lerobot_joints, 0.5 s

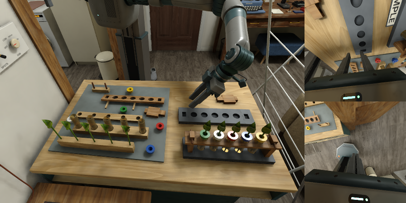R joints 126 38 -84 127 129 -94 92, 373 -141 1260, 0 0 -100, 0 -100 0, 2. L joints 110 88 -125 75 125 -77 -95, 455 656 946, 12 -48 -87, 96 28 -2, 40. Torso joints 748. Base. Camera 998 744 1485, -62 -33 -71, -43 90 -5
{"right_j1.pos": 126.1, "right_j2.pos": 38.1, "right_j3.pos": -84.4, "right_j4.pos": 127.5, "right_j5.pos": 129.5, "right_j6.pos": -93.9, "right_j7.pos": 92.3, "right_grip.pos": 2, "left_j1.pos": 109.9, "left_j2.pos": 88.5, "left_j3.pos": -125.4, "left_j4.pos": 75.3, "left_j5.pos": 124.9, "left_j6.pos": -76.7, "left_j7.pos": -95.2, "left_grip.pos": 31, "t1.pos": 747.6, "forward.pos": 0.0, "left.pos": 0.0, "turn_left.pos": 0.0}

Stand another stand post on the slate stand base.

{"right_j1.pos": 126.3, "right_j2.pos": 38.1, "right_j3.pos": -84.5, "right_j4.pos": 127.5, "right_j5.pos": 129.6, "right_j6.pos": -93.8, "right_j7.pos": 92.3, "right_grip.pos": 5, "left_j1.pos": 93.4, "left_j2.pos": 78.8, "left_j3.pos": -118.4, "left_j4.pos": 67.7, "left_j5.pos": 147.9, "left_j6.pos": -74.0, "left_j7.pos": -107.1, "left_grip.pos": 31, "t1.pos": 747.2, "forward.pos": 0.0, "left.pos": -0.1, "turn_left.pos": 0.0}
